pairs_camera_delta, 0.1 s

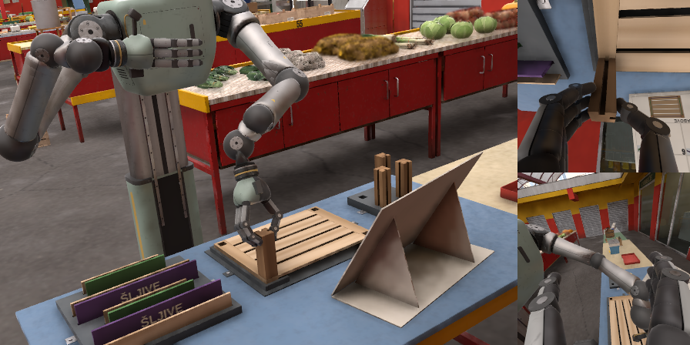R -186 -297 1362, 83 -19 52, 56 30 -77, 126, tips 0 -75 145, 23 74 147, 0 74 147, -23 74 147. L 11 156 1378, 26 96 -11, 89 -19 41, 30, tips 0 24 144, 23 -20 146, 0 -24 147, -23 -22 146. Base. Camera 722, -10 -94 -34

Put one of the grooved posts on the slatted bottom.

R: position x=+0 y=+0 z=+0 rotation rx=+0.0 ry=+0.0 rz=+0.1 | L: position x=+0 y=+1 z=+0 grip=+1 thumb thumb_x=+0 thumb_y=+1 thumb_z=+0 index index_x=+0 index_y=-1 index_z=+0 middle middle_x=+0 middle_y=-1 middle_z=+0 ring ring_x=+0 ring_y=-1 ring_z=+0 | base forward=+0 left=+0 turn_left=+0.0
